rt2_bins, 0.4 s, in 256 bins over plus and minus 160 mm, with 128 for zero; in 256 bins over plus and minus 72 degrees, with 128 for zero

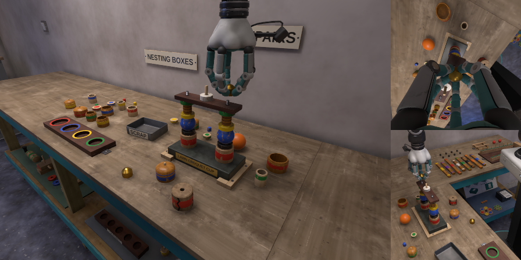R 614 -62 243, 1 -1 -100, -95 33 -1, 21, tips 0 -20 146, 18 -6 146, 10 14 146, -11 14 146, -18 -5 147. Base. Camera 232 -396 387, 57 69 -45, 77 -64 -1

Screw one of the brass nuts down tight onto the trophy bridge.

0 129 133 123 129 128 131 245 128 128 128 128 128 128 128 128 128 128 128 128 128 128 128 128 128 128
